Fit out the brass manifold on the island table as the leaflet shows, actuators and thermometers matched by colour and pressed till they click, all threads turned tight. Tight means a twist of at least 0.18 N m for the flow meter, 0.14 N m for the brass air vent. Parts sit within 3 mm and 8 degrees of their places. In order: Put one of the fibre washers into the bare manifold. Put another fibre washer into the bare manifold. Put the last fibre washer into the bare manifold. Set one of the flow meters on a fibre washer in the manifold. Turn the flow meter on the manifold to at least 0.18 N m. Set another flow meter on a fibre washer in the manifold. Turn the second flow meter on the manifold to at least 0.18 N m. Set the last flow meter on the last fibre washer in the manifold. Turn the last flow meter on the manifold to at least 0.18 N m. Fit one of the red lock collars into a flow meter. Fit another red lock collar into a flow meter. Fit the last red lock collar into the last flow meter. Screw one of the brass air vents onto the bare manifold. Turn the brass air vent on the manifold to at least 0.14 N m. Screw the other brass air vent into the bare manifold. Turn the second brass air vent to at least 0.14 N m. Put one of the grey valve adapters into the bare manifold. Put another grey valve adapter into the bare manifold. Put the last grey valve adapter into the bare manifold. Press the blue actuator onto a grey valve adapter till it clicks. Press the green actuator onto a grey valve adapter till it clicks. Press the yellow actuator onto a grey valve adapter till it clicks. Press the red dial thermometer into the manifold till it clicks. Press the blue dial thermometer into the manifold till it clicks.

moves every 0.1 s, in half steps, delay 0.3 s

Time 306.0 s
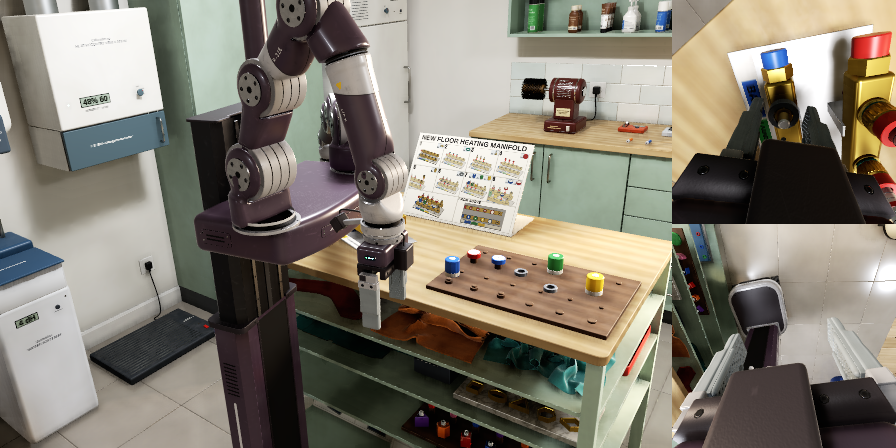C521 R512621465500600500451500413094e490501484 L487668736499600507599500513046e496579671

L502496499
hold
L501494497
L501478494
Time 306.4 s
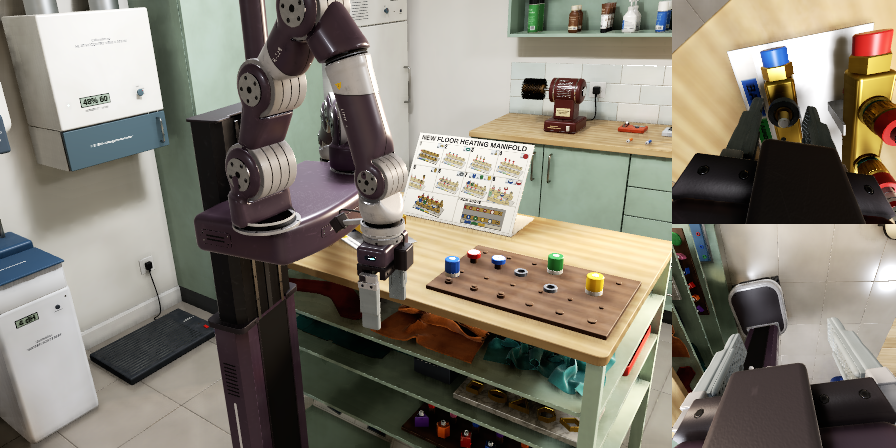C521 R511621465500600500451500413094e490501484 L487668736499600507599500513046e496579671

L507456489500502500500
L522440467500508500500
L536432445498514501500
Re502500499 L547434428497518499500e525376480
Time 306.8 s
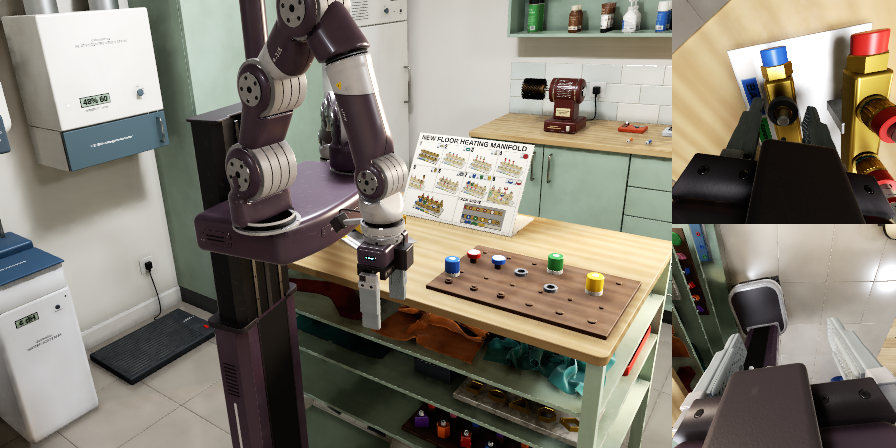C521 R511621465500600500451500413094e490501484 L488664735499600507599500513046e496572671

L554444420497520499503
L557452417497520499500
L558456415497520499500
L560460415496522500500
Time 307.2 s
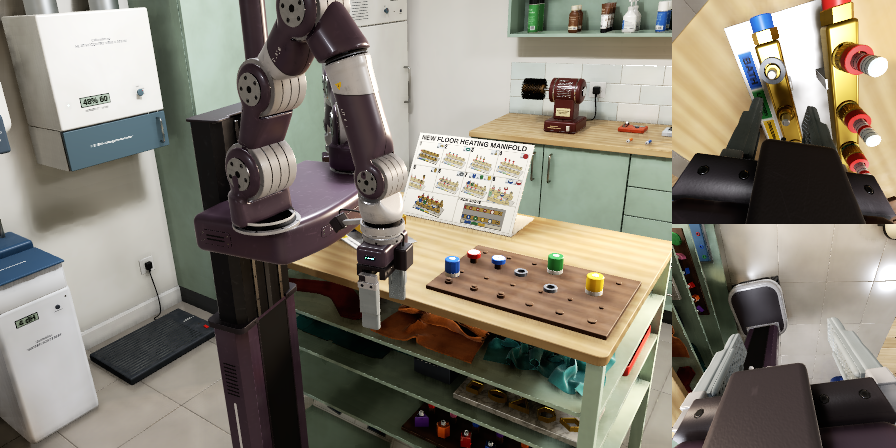C521 R512621465500600500451500413094e490501483 L497651722500600507600500500046e501546666

L565466415496524500500
L567474414497526499500
L569482415497526499500
L573488417496526500500
